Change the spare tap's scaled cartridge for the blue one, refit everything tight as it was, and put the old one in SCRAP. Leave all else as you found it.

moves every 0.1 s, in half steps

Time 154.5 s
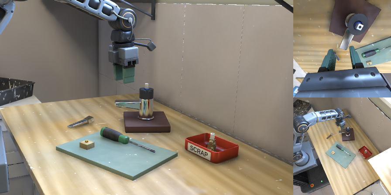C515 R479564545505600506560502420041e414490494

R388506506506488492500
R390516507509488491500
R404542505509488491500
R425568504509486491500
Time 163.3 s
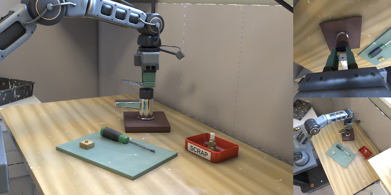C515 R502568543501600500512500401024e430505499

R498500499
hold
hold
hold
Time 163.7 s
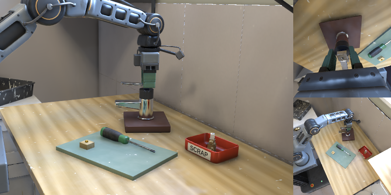C515 R502568543500600500512500401038e430505499

hold
hold
R497482496
R491466487500500500484
R474472461
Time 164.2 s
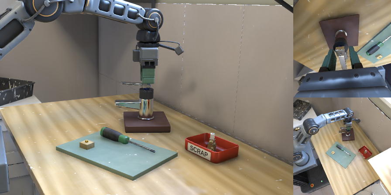C515 R501564542500600500512500401038e429503498

R456488434500498500500
R442496417500496500500
R437498410
R435498409499498502500
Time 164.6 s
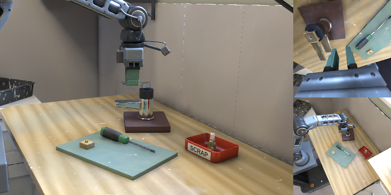C515 R487562523501600501514501401022e416489487

R435498409499496502500
R436500407
R436504407497496501500
R436510407
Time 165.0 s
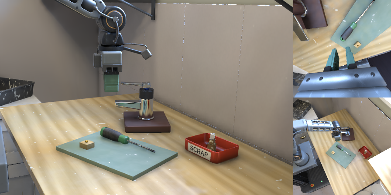C515 R473563502500600500517500401022e401480476

R437518410499496502500
R442536417500496500500
R451556427500496500500
R469580454497496501500
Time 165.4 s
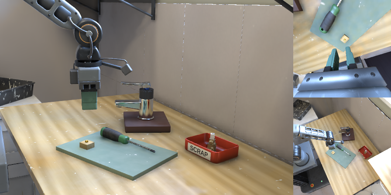C515 R462570487500600501519501402022e390477470

R487594480
R497580496499498502500
R500554500500498500500
R500526500
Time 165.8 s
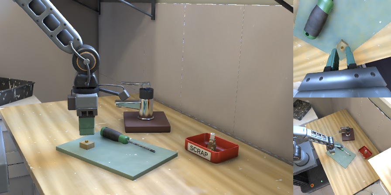C515 R460588484500600500521500402022e399480472

hold
hold
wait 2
R500514500
R500528500
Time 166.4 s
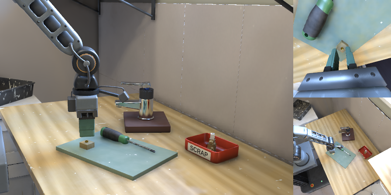C515 R460589484500600500521500402022e401480472

R500528500
R500520500
R500510500
hold
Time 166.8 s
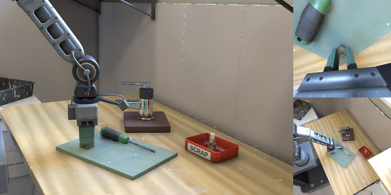C515 R460594484500600500521500402022e404481473

hold
R500500500500500500484
hold
R500502500
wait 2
